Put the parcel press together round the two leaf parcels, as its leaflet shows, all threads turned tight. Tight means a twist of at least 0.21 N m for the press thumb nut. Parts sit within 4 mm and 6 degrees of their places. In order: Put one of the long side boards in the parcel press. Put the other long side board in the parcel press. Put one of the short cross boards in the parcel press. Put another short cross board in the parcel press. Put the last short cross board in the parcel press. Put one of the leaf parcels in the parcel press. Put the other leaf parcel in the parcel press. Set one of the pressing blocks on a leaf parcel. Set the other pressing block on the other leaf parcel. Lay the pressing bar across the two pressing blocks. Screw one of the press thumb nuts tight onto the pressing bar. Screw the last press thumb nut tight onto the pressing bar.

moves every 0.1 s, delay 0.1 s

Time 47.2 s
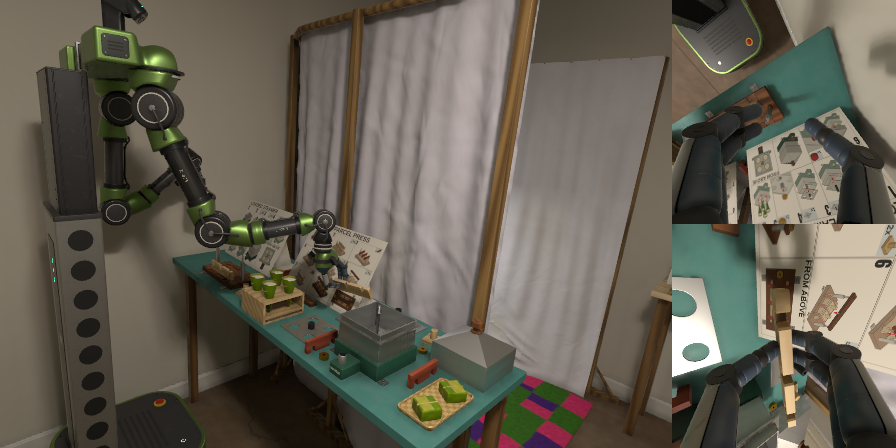C512 R512615568547580536546443568006t500488644i512512646m488512646e409575545 L356586676504600504489497599046t500532645i512469646m488469646e297580617

R452464537480469491500
R449479539478466494500
R448489540478464496500
R447495540478463497500t500520490m500483492
R448498539478462499500
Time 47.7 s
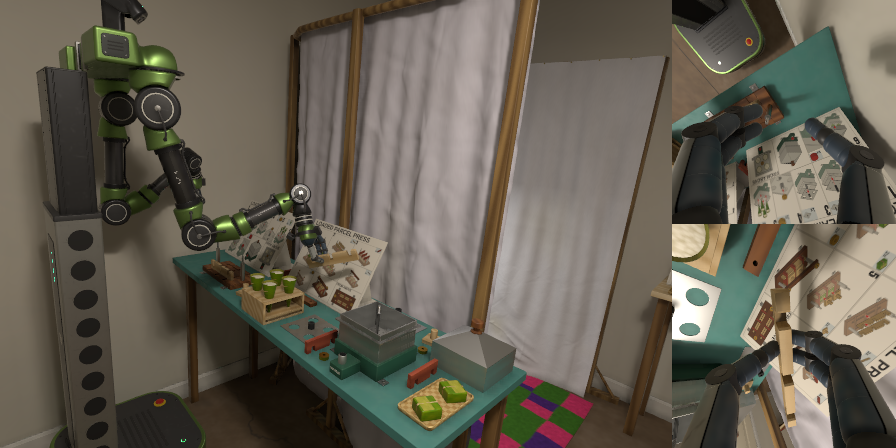C512 R494603583540586532504463593006t500488644i512512646m488512646e397578548 L356586676504600504489497599046t500532645i512469646m488469646e297580617

R449499539479461501500
R450500539480461503500
R450500539480461504500
R451500538481460506500
R451500538481460507500
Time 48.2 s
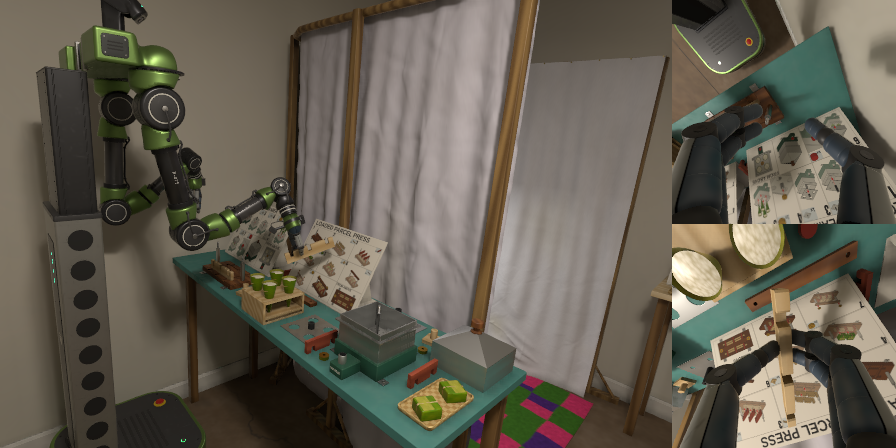C512 R473603600522595522454490588006t500488644i512512646m488511646e391578551 L356586676504600504489497599046t500532645i512469646m488469646e297580617

R452500538482460509500
R452500538483460510500
R452500538485460511500
R451500538487459511500
R451500538490458511500
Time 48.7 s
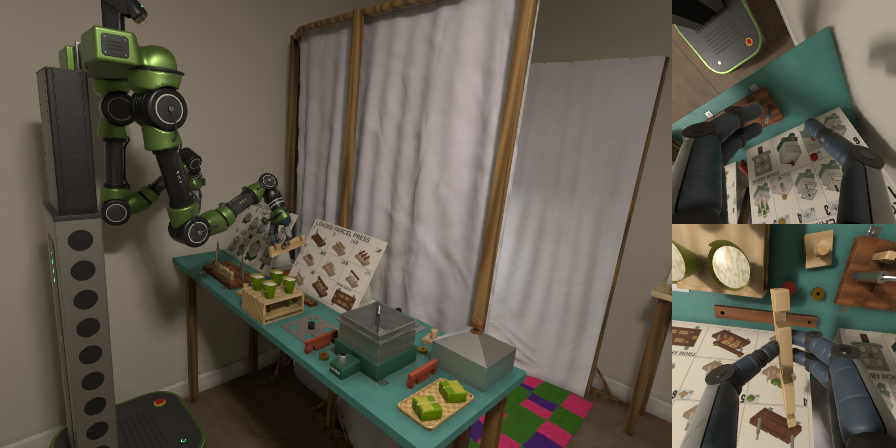C512 R454604616500600504414498551006t500488644i512512646m488511646e390577557 L356586676504600504489497599046t500532645i512469646m488469646e297580617

R450500538493458511500
R450501538495458511500
R449501539497458512500
R449503539498458513500
R450509539499459514500
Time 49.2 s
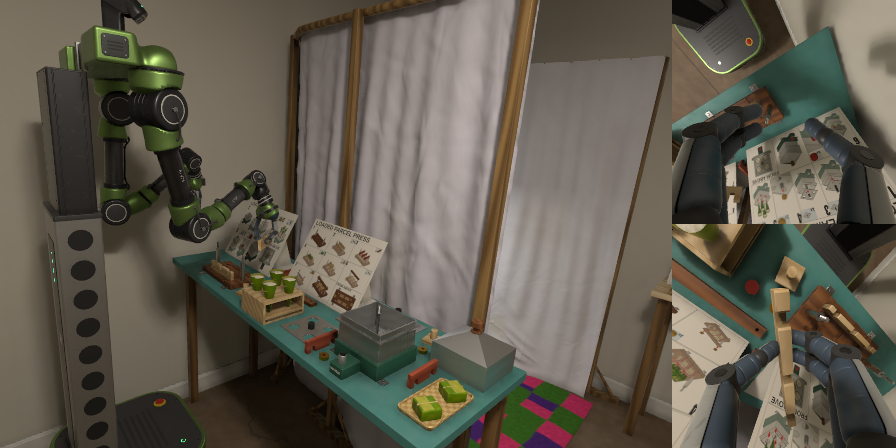C512 R434604632486599490401486495006t500488644i512512646m488511646e389576564 L356586676504600504489497599046t500532645i512469646m488469646e297580617

R451517538501460515500
R455530535501463515500
R460543530502469513500
R470554522502477510500
R479560514502485508500
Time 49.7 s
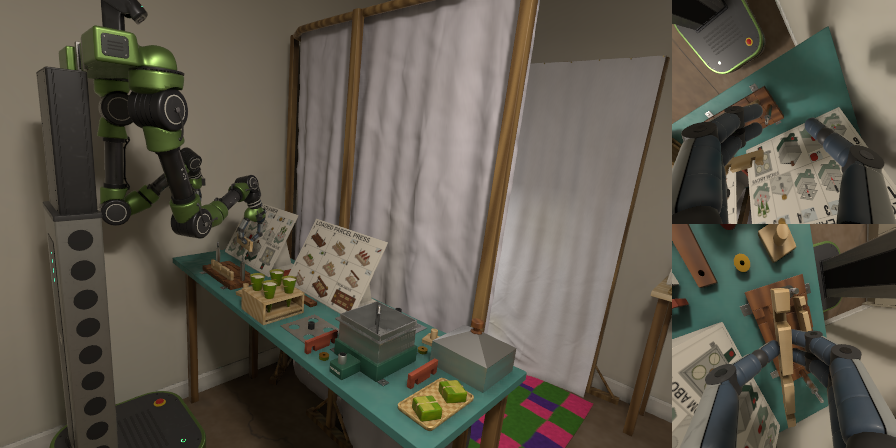C512 R416615647476595479421468447006t500488644i512512646m488511646e387574569 L356586677504600504489497599046t500532645i512469646m488469646e297580617

R488557507502491505500
R494548503
R498535500
hold
hold
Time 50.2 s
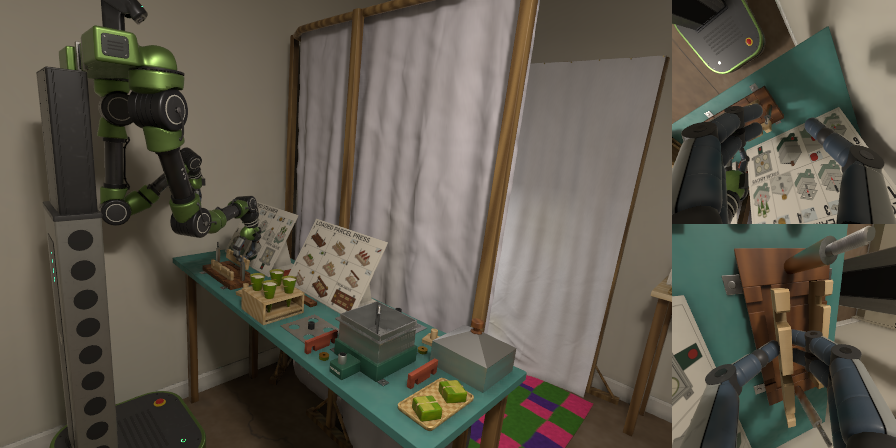C512 R412634650473594478429465438006t500488644i512512646m488511646e387575569 L356586677504600504489497599046t500532645i512469646m488469646e297580617

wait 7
R500500499
hold
hold
hold
hold
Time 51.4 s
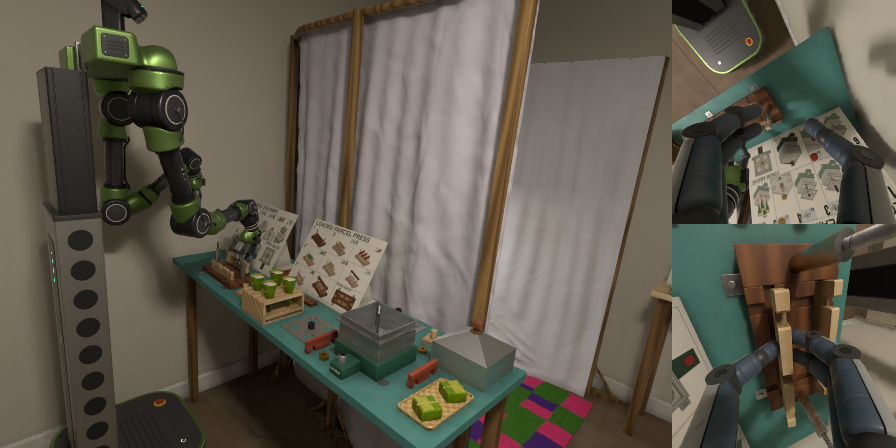C512 R412636650473594478429465439006t500488644i512512646m488511646e387575569 L356586677504600504489497599046t500532645i512469646m488469646e297580617

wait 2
R500500498502499499500
R500501498504498498500
R499505498
R499508499
R500509500
R500509499
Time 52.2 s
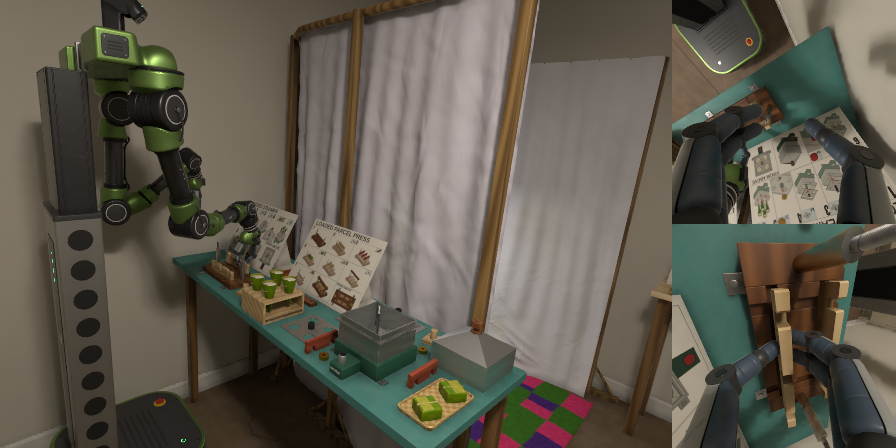C512 R412638649475595481430468436006t500488644i512512646m488511646e386575567 L356586676504600504489497599046t500532645i512469646m488469646e297580617

R503506500
R504504499t500519491i500483492m500482491
R503502499501500498500
R500502499502500495500
R497503497505500492500
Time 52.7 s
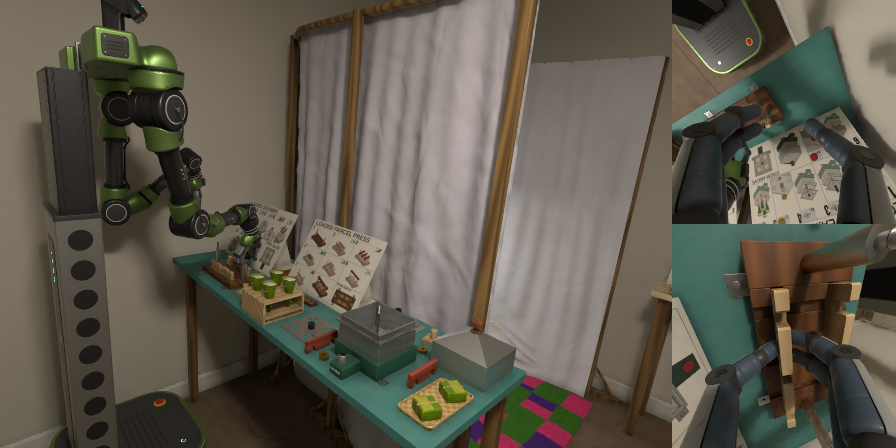C512 R413640649476595481429469436006t500488645i512511646m488511645e386575567 L356586677504600504489497599046t500532645i512469646m488469646e297580617

R494503496508500490500
R495502496507500492500
hold
R498501499502500498500
R499501499
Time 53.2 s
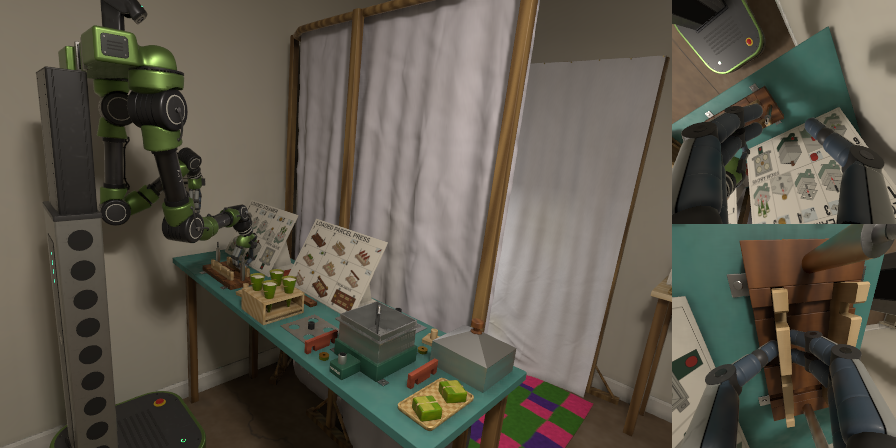C512 R412641649486598488427482434006t500488645i512511645m488511645e383577561 L356586676504600504489497599046t500532645i512469646m488469646e297580617

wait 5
Rt500511496i500492497m500491497
R499500499t500499500i500499500m500499500
R499499499t500498500i500501500m500501500
Rt500497500i500502500m500503500
R500499499t500497500i500504500m500504500
R500496499t500492500i500509500m500509500
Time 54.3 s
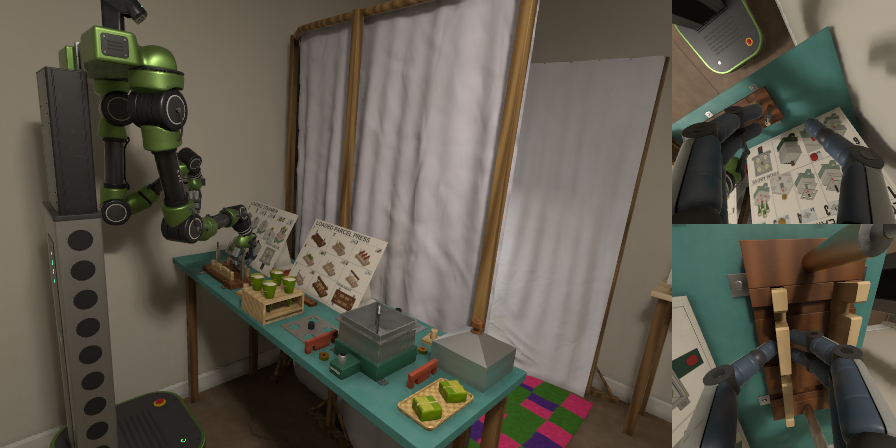C512 R412641649486598489427482434012t500485645i512513646m488513646e383577561 L356586676504600504489497599046t500532645i512469646m488469646e297580617

R500485499t500484500i500517500m500517500
R500470498t500477500i500523501m500524501
R500450493501500499500t500473500i500527501m500528501
R503435486501501497500t500472500i500529500m500529500
R516433479502503494500t500475500i500529500m500529500
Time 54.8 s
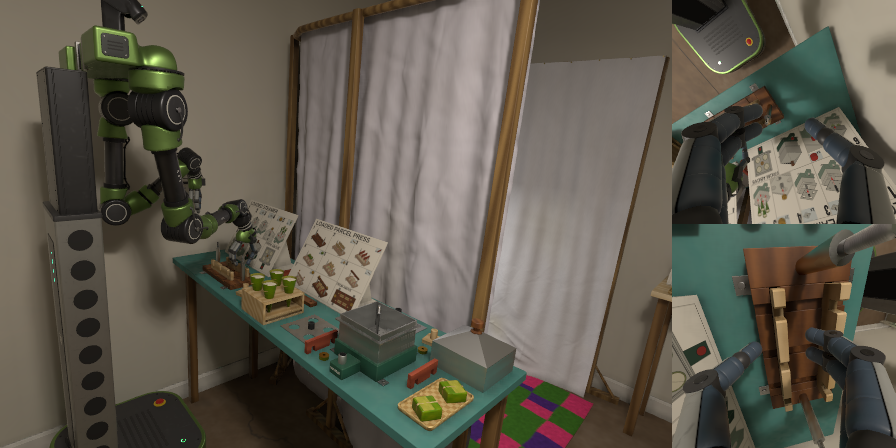C512 R412630648487599489427483434065t500458646i512540647m488540647e383578559 L356586677504600504489497599046t500532645i512469646m488469646e297580617

R533442476503505492500t500472500i500529500m500529500
R554462486503506491500t500482501i500519500m500519500
R571480502503506491500t500490500i500511499m500511499
R580495519503505492500t500495499
R582504530503505493500
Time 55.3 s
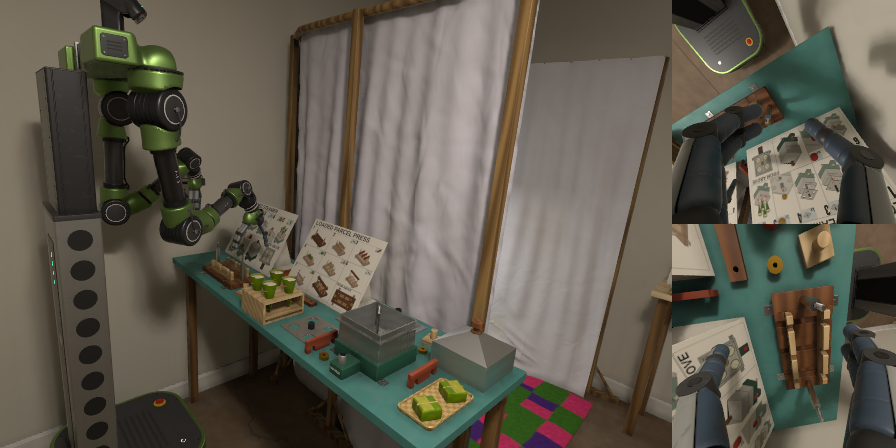C512 R430613643497600494421494439126t500428646i512573647m488573647e387577560 L356586676504600504489497599046t500532645i512469646m488469646e298580617

R581513535502504494500
R576522537502503494500
R564532532502502495500
R550540526
R531540516502501497500
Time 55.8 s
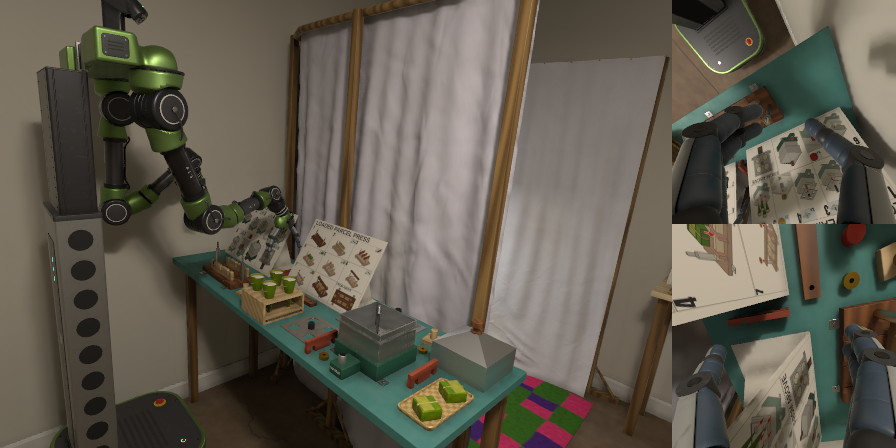C512 R461621657503600496418500443126t500425645i512573647m488574647e400569576 L356586677504600504489497599046t500532645i512469646m488469646e297580617

R516536508
R505524503
R501513501
hold
hold
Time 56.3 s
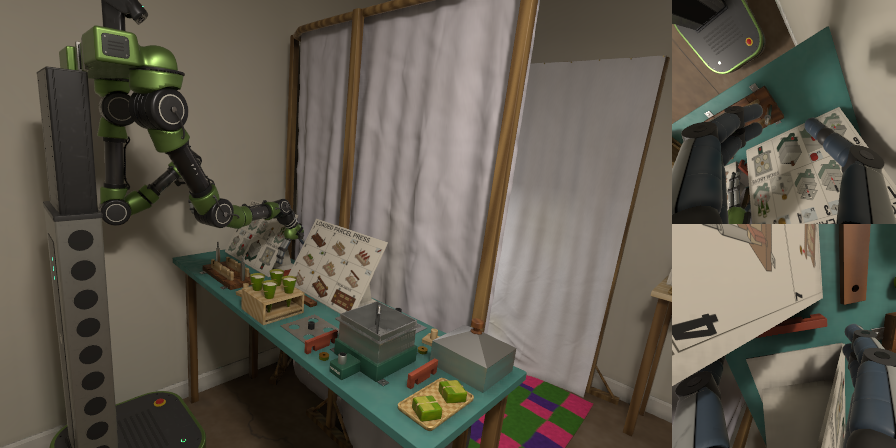C512 R467632660505600497418503443126t500425645i512573647m488574647e403567579 L356586676504600504489497599046t500532645i512469646m488469646e297580617

R499500499
hold
hold
R499509499
R499518498
R499526498
